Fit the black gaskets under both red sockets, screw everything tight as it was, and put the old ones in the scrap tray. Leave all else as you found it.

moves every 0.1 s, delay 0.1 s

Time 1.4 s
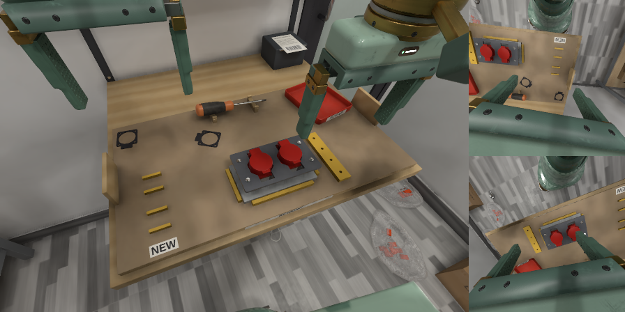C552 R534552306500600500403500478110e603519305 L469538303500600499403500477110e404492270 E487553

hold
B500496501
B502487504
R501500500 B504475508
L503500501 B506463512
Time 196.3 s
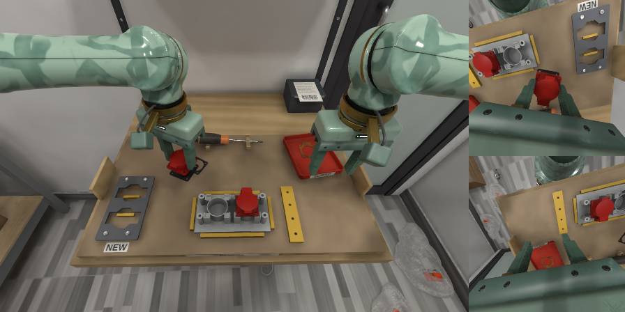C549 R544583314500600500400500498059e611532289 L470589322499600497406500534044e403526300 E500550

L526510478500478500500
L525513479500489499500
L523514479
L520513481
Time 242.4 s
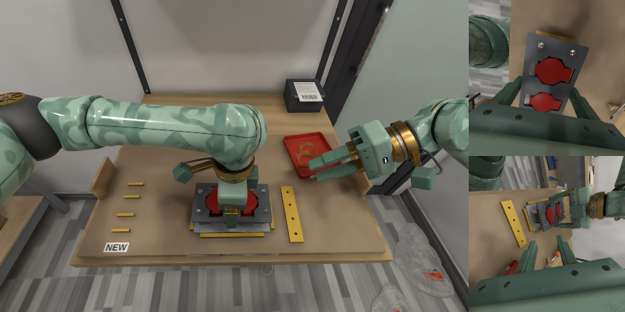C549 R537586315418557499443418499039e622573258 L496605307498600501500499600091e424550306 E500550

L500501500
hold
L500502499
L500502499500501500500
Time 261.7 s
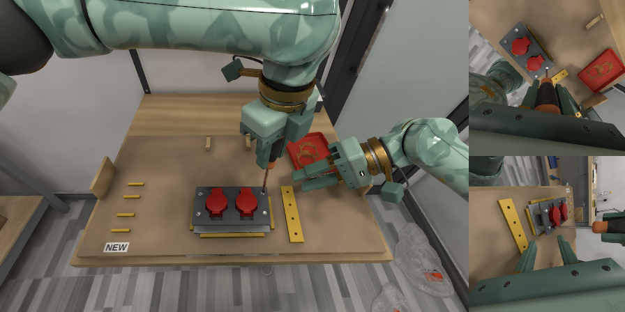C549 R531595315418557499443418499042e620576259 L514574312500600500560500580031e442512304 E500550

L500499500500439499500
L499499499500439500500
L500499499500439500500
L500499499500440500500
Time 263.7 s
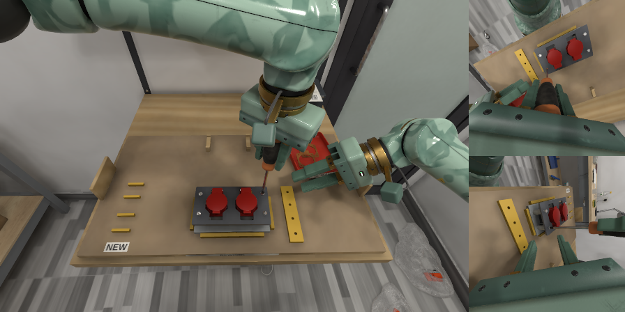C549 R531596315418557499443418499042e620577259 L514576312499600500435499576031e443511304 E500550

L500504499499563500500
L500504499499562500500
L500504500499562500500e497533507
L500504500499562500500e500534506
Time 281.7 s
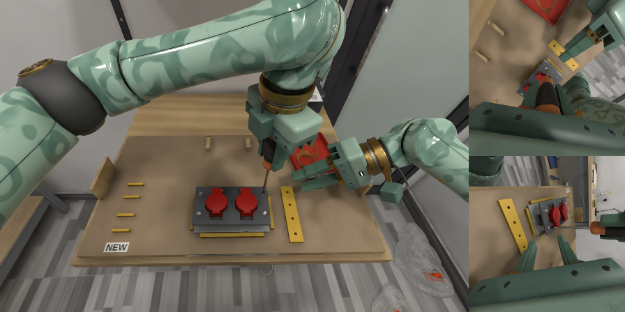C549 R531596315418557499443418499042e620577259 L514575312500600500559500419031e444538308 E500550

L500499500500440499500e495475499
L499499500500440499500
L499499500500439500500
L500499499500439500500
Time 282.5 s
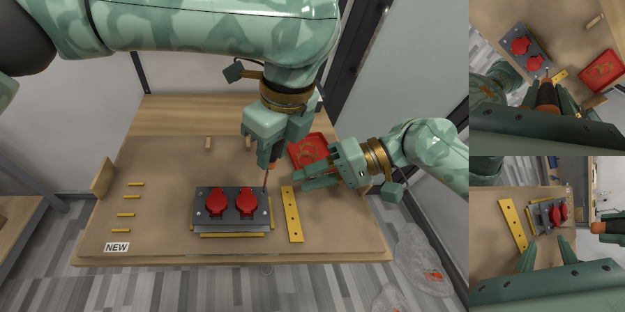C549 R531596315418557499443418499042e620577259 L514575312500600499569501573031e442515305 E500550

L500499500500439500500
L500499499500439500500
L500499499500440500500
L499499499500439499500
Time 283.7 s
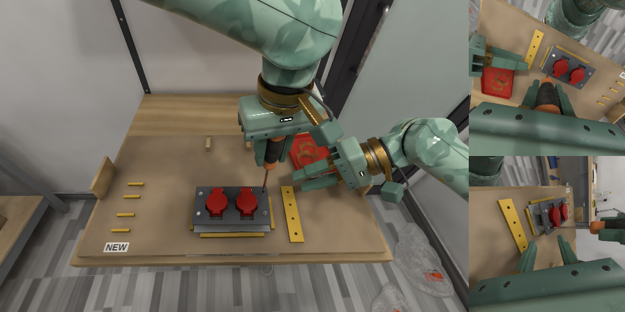C549 R531595315418557499443418499042e620576259 L514575312501600500405500467030e448494296 E500550

L500504499500519500500
L500504499500542500500
L500504500499553500500
L499504500499554500500
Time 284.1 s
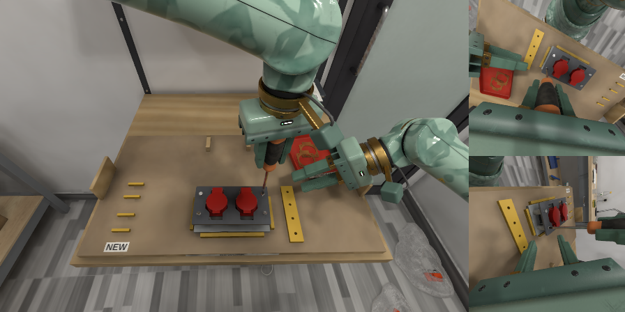C549 R531595315418557499443418499042e620577259 L514576312500600501401500485030e446498298 E500550

L500504500499555500500
L500504500499555500500
L500504500499555500500
L500504499499555500500
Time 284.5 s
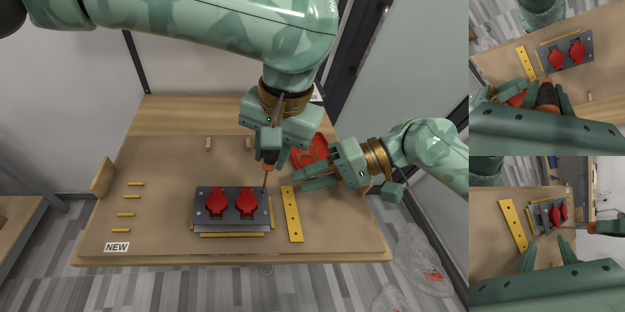C549 R531595315418557499443418499042e620577259 L514576312500600500425500566030e443510304 E500550

L500504499500555500500
L500504500499555500500
L499504500499555500500
L499504500499552500500
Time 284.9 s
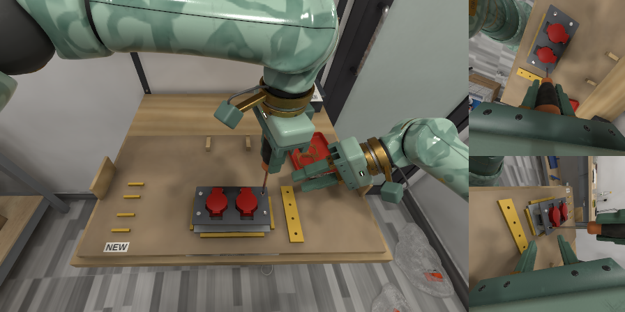C549 R531595315418557499443418499042e620576259 L514576312500600500484500599030e442517306 E500550

L500504500499534499500
L500504500500515500500
L500504499500505500500
hold
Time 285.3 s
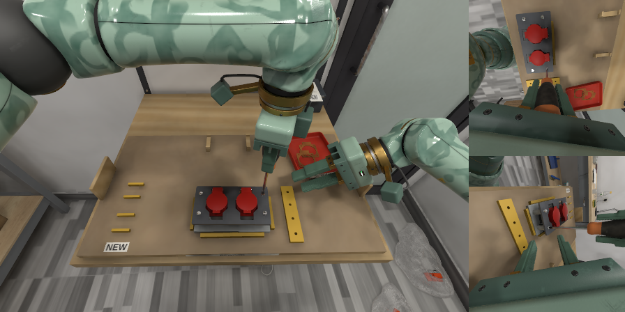C549 R531595315418557499443418499042e620576259 L514576313500600500531500595030e441523307 E500550

hold
L500502500499498500500
L500501500500496500500
L500501499500496500500
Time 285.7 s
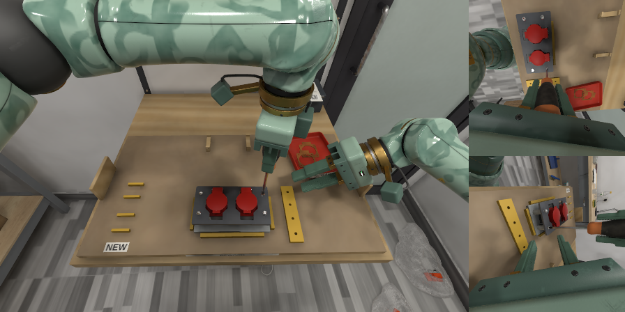C549 R531595315418557499443418499042e620576259 L514576312500600499529501596030e441522307 E500550

L500500499
L499497500500499499500
L499493499500495499500e499498500
L495486498500477500500
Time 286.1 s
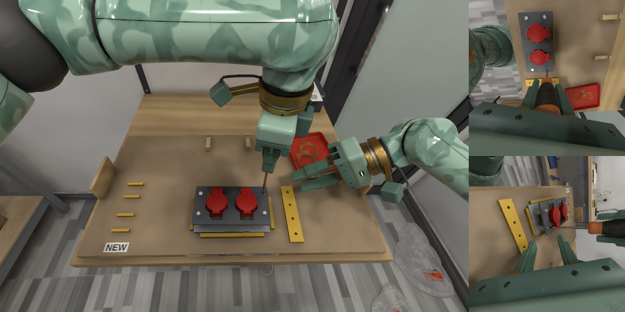C549 R531595315418557499443418499042e620576259 L514575312500600500525500597030e441522307 E500550

L489482496500459500500
L480484493500450500500
L472490489500449499500
L465493487500448499500
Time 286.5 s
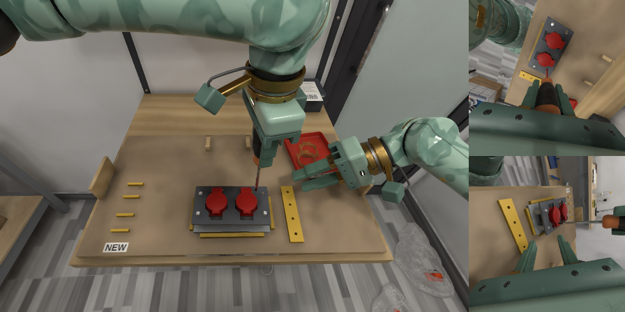C549 R531595315418557499443418499042e620576259 L508569310500600500467500595030e437511304 E500550

L462495486499448500500
L460497485499449500500
L461498485499449500500
L463500487499448500500
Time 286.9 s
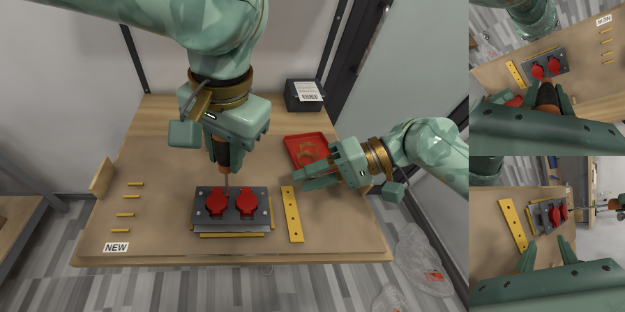C549 R531595315418557499443418499042e620576259 L492568304501600500412501547030e423499297 E500550

L468503488500448500500
L477509491500449500500
L485513494500453500500
L492510497500470500500e501494496
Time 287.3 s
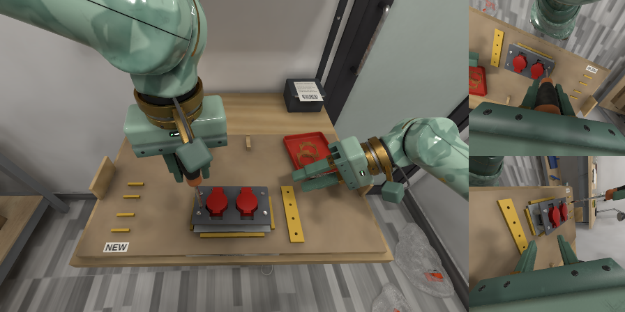C549 R531595315418557499443418499042e620576259 L480571300501600500406501466030e414488287 E500550

L497504499500488500500
hold
hold
L500502501
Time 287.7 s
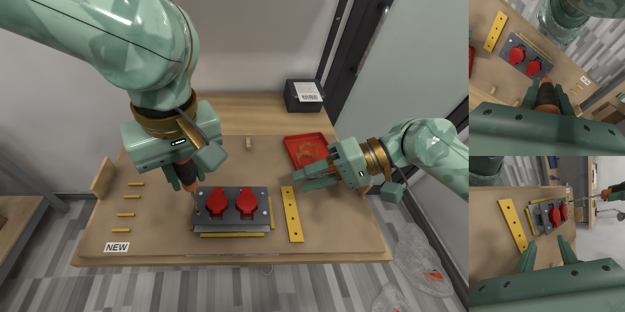C549 R531596315418557499443418499042e620577259 L479573300501600500410501456030e414488287 E500550

L500506501
L500508500
L500508500500504500500
L500505499500524500500
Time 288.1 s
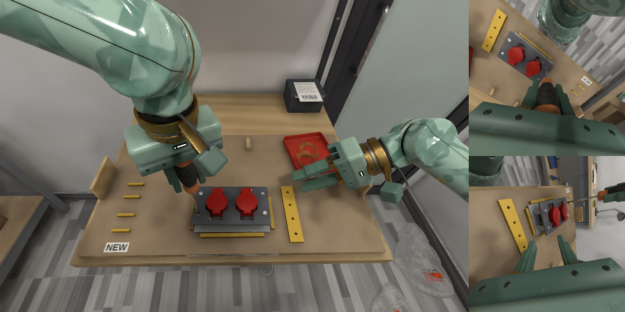C549 R531596315418557499443418499042e620577259 L479575300500600501409500458030e414489288 E500550

L500505500500545500500
L500505500499557500500
L499505500499560500500
L499505500499562500500
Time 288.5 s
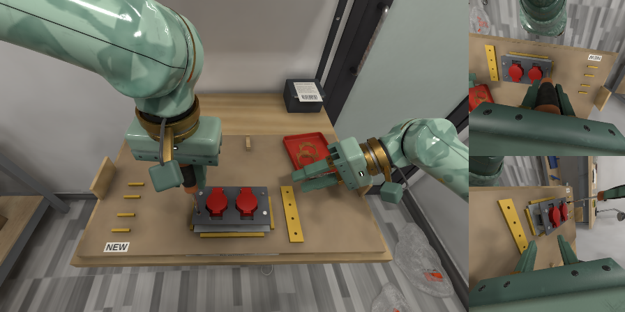C549 R531596315418557499443418499042e620577259 L479575300500600500405500530030e410498293 E500550

L500505500499562500500
L500505500499562500500
L500505499500562500500
L499505499500562500500
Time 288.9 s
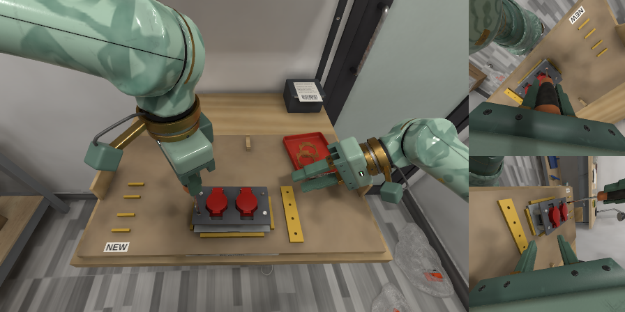C549 R531596315418557499443418499042e619577259 L479575300500600500453500589030e408506296 E500550

L499505500499562500500e496532509
L500505500499562500500e497533509
L500505500499562500500e499532508
L500505500499562500500
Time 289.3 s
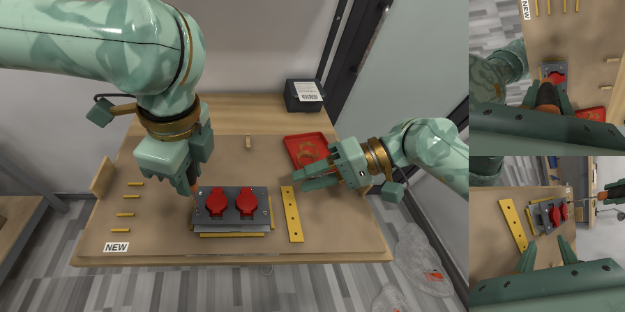C549 R531595315418557499443418499042e620576259 L479575300499600500540500592030e407516300 E500550

L499505500499562500500
L499505500499562500500
L499505499499562500500
L500504499499562500500e503531504
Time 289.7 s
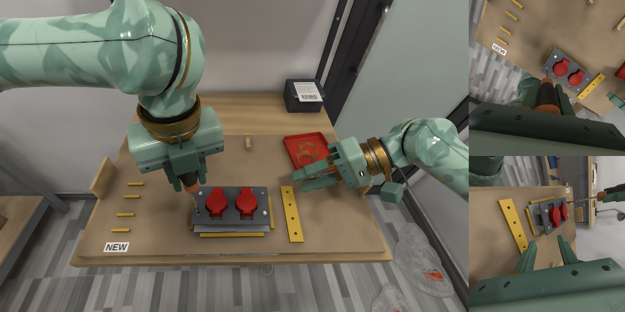C549 R531596315418557499443418499042e620577259 L479575300499600500597501526030e407527302 E500550

L500503499499562500500e505532503
L500503500499561500500
L499503500499561499500e503523500
L499503500499562499500e501515500
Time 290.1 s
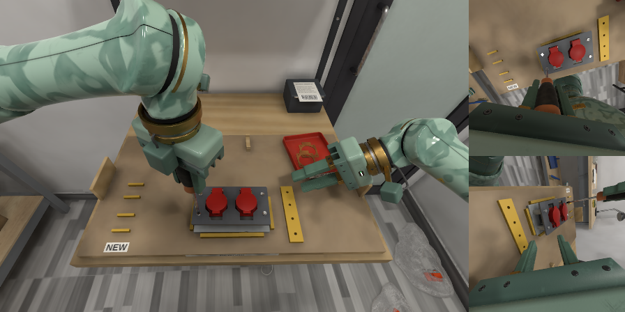C549 R531596315418557499443418499042e619577259 L479576300499600500574501433030e409540303 E500550

L500503500500558500500e500506500
L500503500500537500500
hold
L500503500500503500500
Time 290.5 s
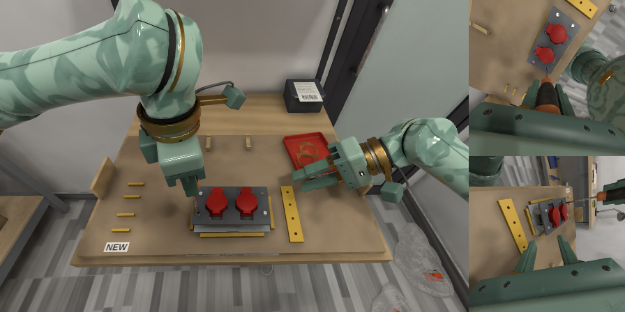C549 R531596315418557499443418499042e620577259 L479575300500600500528501404030e409541303 E500550

hold
L500502500500500500500
L500498500500496500500
L500494500500490499500
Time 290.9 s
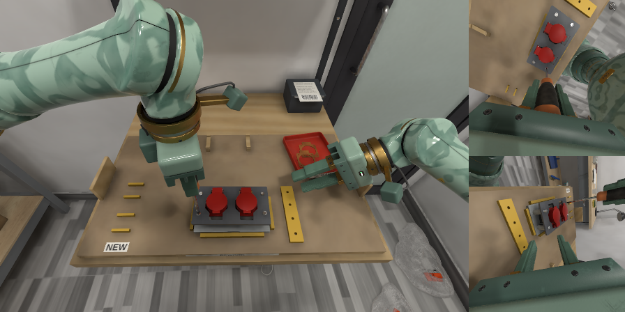C549 R531596315418557499443418499042e620577259 L479575300499600500529500404030e409540303 E500550

L500494500500475499500
L499496499500460500500
L499498499500448500500
L500499500501442500500
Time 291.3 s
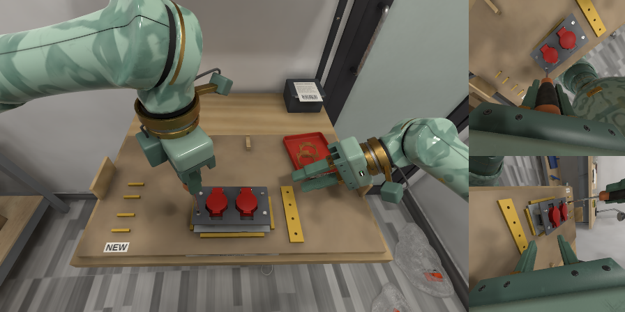C549 R531595315418557499443418499042e620577259 L479574300500600500566500425030e408535303 E500550

L500500499501440500500
L500499499500440499500
L500499499500439499500
L500499500500439500500
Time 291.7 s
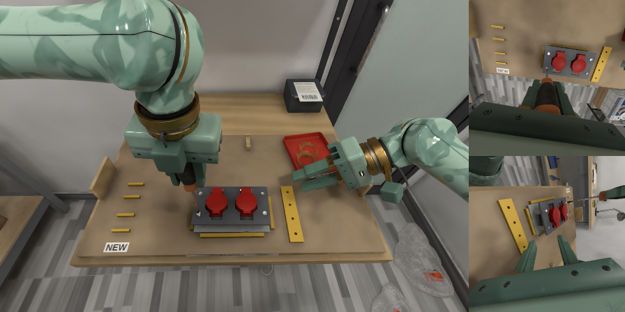C549 R531596315418557499443418499042e620576259 L479574300500600500599500514030e406520300 E500550

L500499500500439500500e501477494
L500499500500439500500
L499499499500439500500
L499499499501439500500
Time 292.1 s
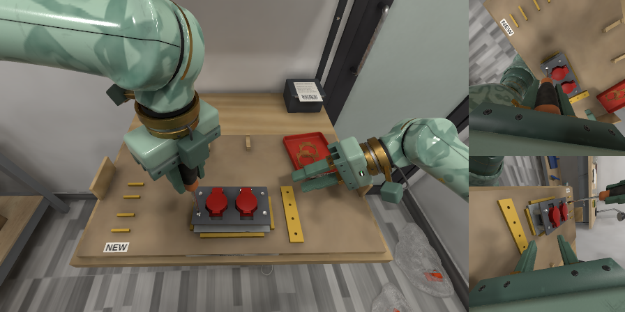C549 R531595315418557499443418499042e620577259 L479574300500600499560501580030e407513298 E500550

L500499499501439500500
L500499499500439499500
L500499500500439499500
L500499500500439500500
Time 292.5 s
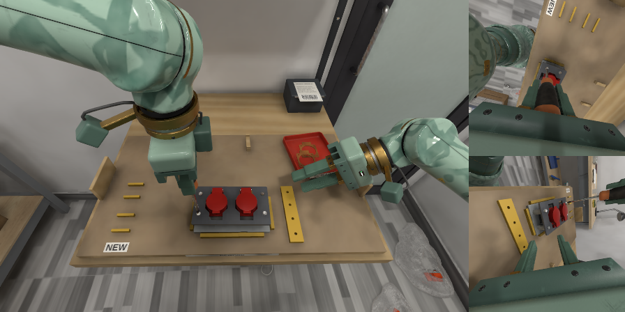C549 R531595315418557499443418499042e620576259 L479574300500600500465500594030e409499293 E500550

L500499499500439500500
L500500499500439499500
L500500499500439499500
L500499499500440500500
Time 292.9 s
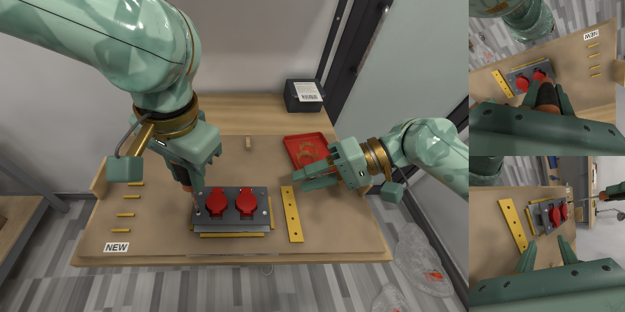C549 R531595315418557499443418499042e620577259 L479574300501600500409501541030e412491289 E500550

L500500500500440500500e514480487
L500502500500443500500
L499505499500464500500
L500506499501490500500
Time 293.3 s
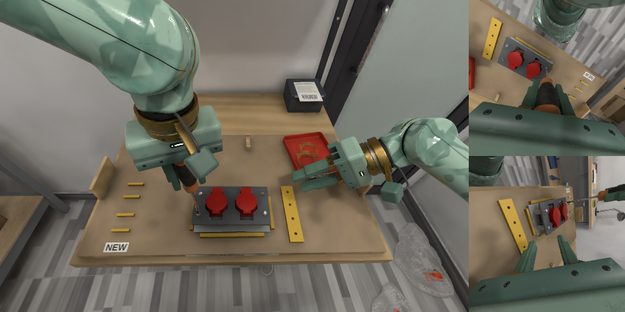C549 R531595315418557499443418499042e620576259 L479575300500600500408500461030e419482284 E500550

L500504499500521500500
L500504500500545500500
L499504500499558500500
L499504500499562500500
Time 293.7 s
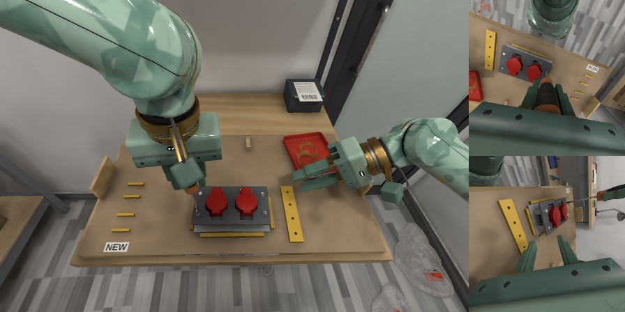C549 R531595315418557499443418499042e620576259 L479576300500600500400500508030e416487287 E500550

L500504500499563500500
L500504500499562500500
L500504500499562500500
L499504499499563499500
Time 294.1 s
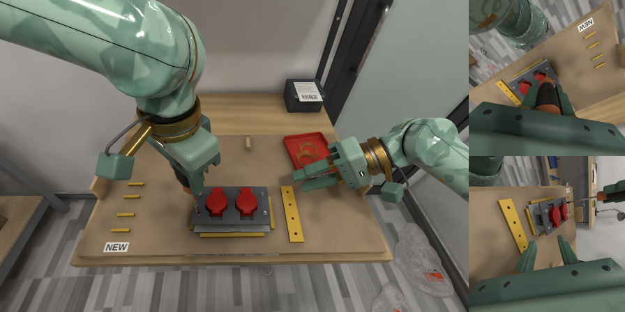C549 R531595315418557499443418499042e620576259 L479575300499600500434500575030e411496292 E500550

L499504499499563499500
L500504500499562500500
L500504500499562500500
L500504500499563500500
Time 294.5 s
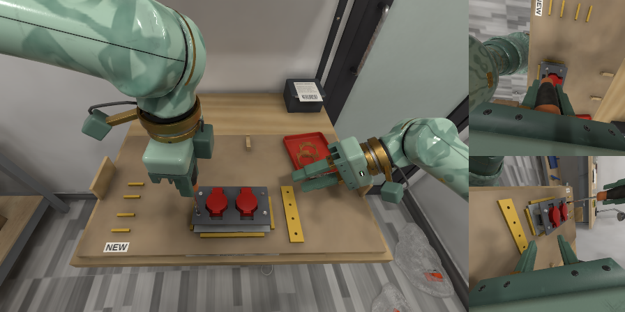C549 R531595315418557499443418499042e620576259 L479575300499600500518500598030e408506297 E500550

L499504499499563499500
L499504499499563500500
L500504499499563500500
L500504500499562500500
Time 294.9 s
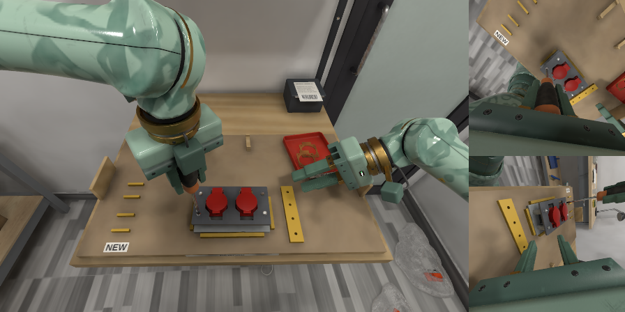C549 R531595315418557499443418499042e620576259 L479575300499600500588501548030e407517300 E500550

L499504500499563500500
L499503500499563500500
L499503500499562500500
L500503500499563500500
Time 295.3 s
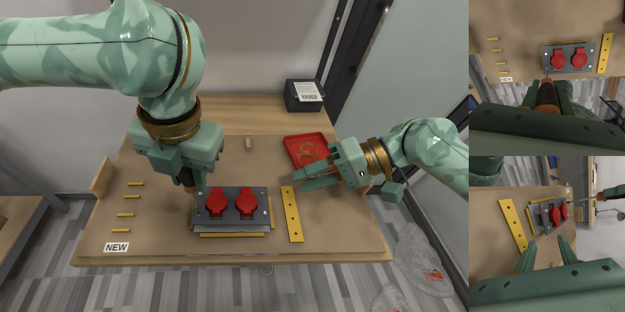C549 R531595315418557499443418499042e620576259 L479575300499600500587501451030e407529302 E500550

L500503500499563500500e504532503
L500503500499558500500
L499503500499537499500
L499503500500515499500
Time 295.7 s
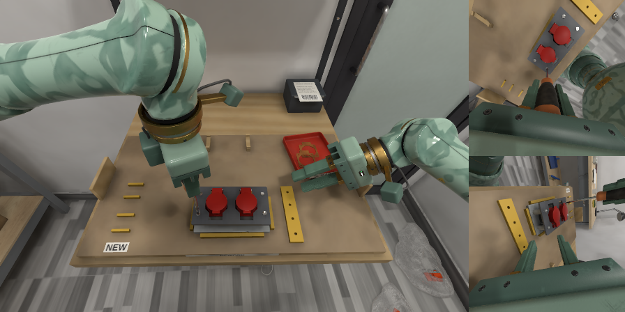C549 R531596315418557499443418499042e620577259 L479576300499600500534501406030e409537303 E500550

L500503500500504499500
L500503500
hold
hold
L500498500500497499500
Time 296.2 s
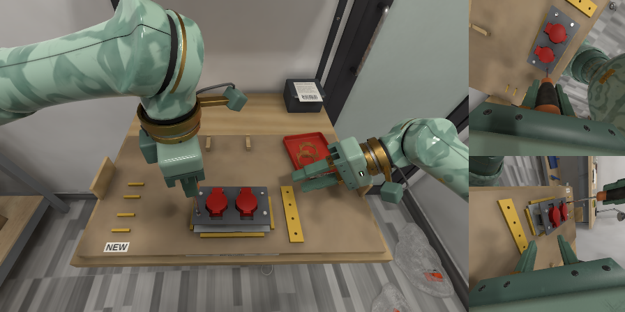C549 R531596315418557499443418499042e620577259 L479576300499600501528501404030e409539303 E500550

L500494500500490499500
L500494500500475500500
L499497500500461500500
L499499500500449500500
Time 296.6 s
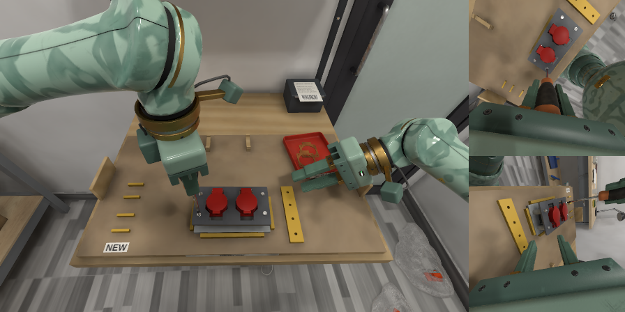C549 R531595315418557499443418499042e620576259 L479574300499600500552501414030e408533303 E500550

L500499500500443499500e496477496
L500499500501440500500
L500499499501439500500
L500499499501439500500e499476495
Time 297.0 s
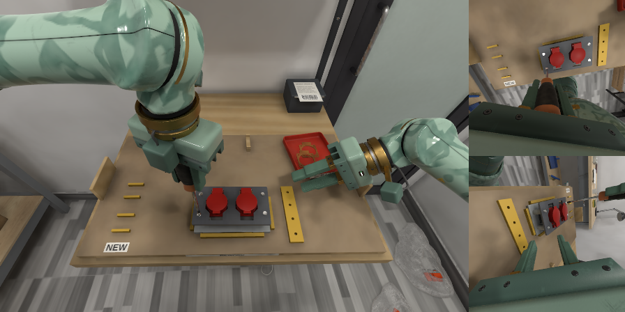C549 R531596315418557499443418499042e620577259 L479574300499600500598501481030e407522301 E500550

L500499499500439499500
L499499500500440499500
L499499500500439500500
L500499499500439500500
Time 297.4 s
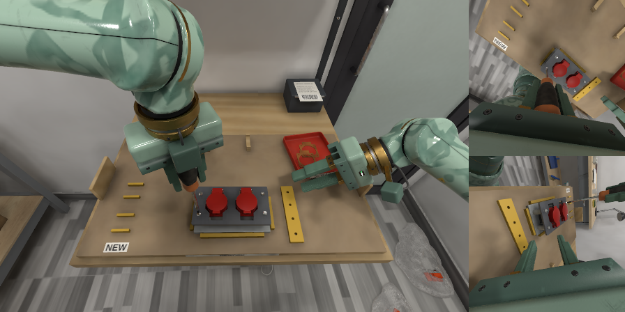C550 R531595315418557499443418499042e620576259 L479574300500600500577500564030e407512298 E500550

L500499499500439500500
L500499499500439500500
L500499499500439500500
L500499500500440499500
